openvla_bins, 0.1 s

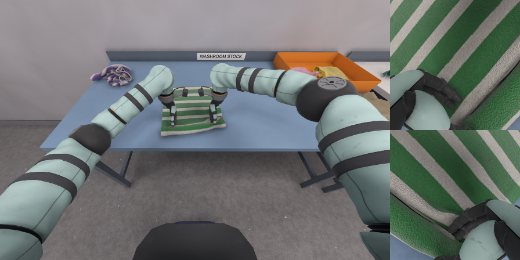R 86 -41 595, 4 97 22, -5 -22 97, 35, tips 13 15 105, 18 63 105, 3 63 105. L -97 -32 586, 4 97 23, 5 23 -97, 35, tips 13 -16 105, 18 -63 106, 4 -64 105. Base. Head 0 40. Camera 1280, 0 -60 -80

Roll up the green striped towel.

127 126 129 138 128 128 130 128 128 128 128 128 128 128 128 128 127 126 130 138 129 128 124 128 128 128 128 128 128 128 128 128 128 128 128 128 128
